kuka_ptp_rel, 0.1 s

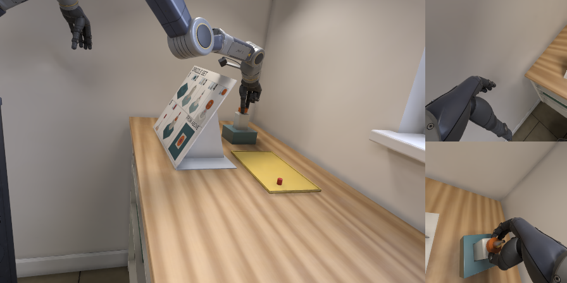R joints 25 49 -18 35 33 -50 -32, 674 -339 969, 0 0 -100, 98 17 0, 28, tips 13 25 124, 25 68 125, 6 68 125, -10 40 58, -21 40 53. L joints 62 42 -93 131 10 -109 69, 386 198 1131, 0 0 -100, -91 -42 0, 96, tips 15 12 123, 21 -106 124, 4 -106 125, -13 -107 122, -28 -104 102. Torso joints 789. Base. Camera -421 -699 1184, 88 38 -30, 43 -90 12

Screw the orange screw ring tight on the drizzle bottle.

R: PTP_REL {A1 -4.42, A2 -1.43, A3 6.58, A4 1.86, A5 -12.65, A6 -0.05, A7 13.31}
R: GRIP(12.4)
R: SET_thumb({thumb_x 0.7, thumb_y 3.0, thumb_z -2.0})
R: SET_index({index_x 0.0, index_y -1.1, index_z -1.0})
R: SET_middle({middle_x 0.0, middle_y -1.0, middle_z -1.0})
L: PTP_REL {A1 -0.07, A2 0.00, A3 0.05, A4 -0.02, A5 0.00, A6 -0.03, A7 0.01}
